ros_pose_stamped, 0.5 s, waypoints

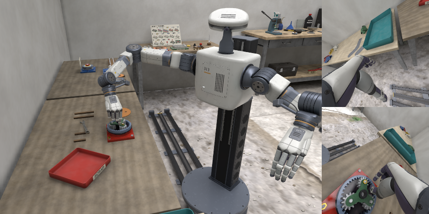R 526 -299 94, 0 -2 -100, 31 95 -2, 7, tips 15 31 124, 15 63 125, 7 43 72, -10 40 65, -22 40 58. L 408 472 189, 0 0 -100, -100 0 0, 96, tips 15 12 123, 21 -106 124, 4 -106 125, -13 -107 122, -28 -104 102. Base. Camera 1121 652 705, -62 -65 -44, -72 69 -1
right_pose: {position: {x: 0.5258, y: -0.2987, z: 0.0936}, orientation: {x: 0.159, y: 0.987, z: -0.008, w: 0.001}}
right_gripper: {position: 0.0066}
right_thumb: {thumb_x: 0.0151, thumb_y: 0.0311, thumb_z: 0.1239}
right_index: {index_x: 0.0152, index_y: 0.0627, index_z: 0.1254}
right_middle: {middle_x: 0.0068, middle_y: 0.0427, middle_z: 0.0719}
right_ring: {ring_x: -0.0097, ring_y: 0.0403, ring_z: 0.0654}
right_little: {little_x: -0.0215, little_y: 0.0397, little_z: 0.0584}
left_pose: {position: {x: 0.4082, y: 0.4721, z: 0.1887}, orientation: {x: -0.707, y: 0.707, z: -0.001, w: 0.000}}
left_gripper: {position: 0.0960}
left_thumb: {thumb_x: 0.0150, thumb_y: 0.0120, thumb_z: 0.1231}
left_index: {index_x: 0.0211, index_y: -0.1056, index_z: 0.1242}
left_middle: {middle_x: 0.0040, middle_y: -0.1062, middle_z: 0.1253}
left_ring: {ring_x: -0.0126, ring_y: -0.1069, ring_z: 0.1215}
left_little: {little_x: -0.0281, little_y: -0.1044, little_z: 0.1022}
base: {forward: 0.0000, left: 0.0000, turn_left: 0.000}

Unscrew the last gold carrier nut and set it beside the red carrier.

right_pose: {position: {x: 0.5028, y: -0.2953, z: 0.0836}, orientation: {x: 0.336, y: 0.942, z: -0.002, w: 0.000}}
right_gripper: {position: 0.0063}
right_thumb: {thumb_x: 0.0153, thumb_y: 0.0317, thumb_z: 0.1240}
right_index: {index_x: 0.0159, index_y: 0.0615, index_z: 0.1253}
right_middle: {middle_x: 0.0066, middle_y: 0.0437, middle_z: 0.0746}
right_ring: {ring_x: -0.0097, ring_y: 0.0402, ring_z: 0.0654}
right_little: {little_x: -0.0215, little_y: 0.0387, little_z: 0.0599}
left_pose: {position: {x: 0.4088, y: 0.4719, z: 0.1882}, orientation: {x: -0.707, y: 0.707, z: 0.000, w: 0.000}}
base: {forward: -0.0001, left: -0.0001, turn_left: 0.000}
